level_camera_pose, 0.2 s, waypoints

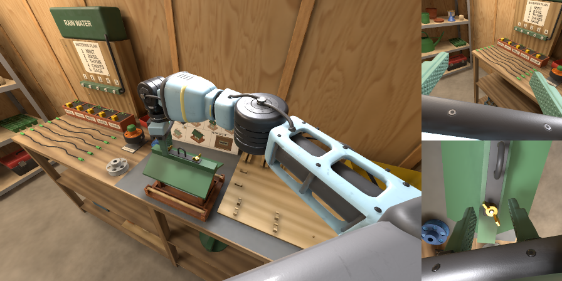R -157 383 451, 1 100 -1, -7 -1 -100, 44. L -610 158 18, -45 9 89, 88 16 44, 110. Base. Head -16 38. Camera 594, 0 62 79, 100 0 0
R461596363501600499493499400044 L347540255455509589588516544110 B500500500 E500500

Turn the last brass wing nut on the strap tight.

R461596363501600500536499407044
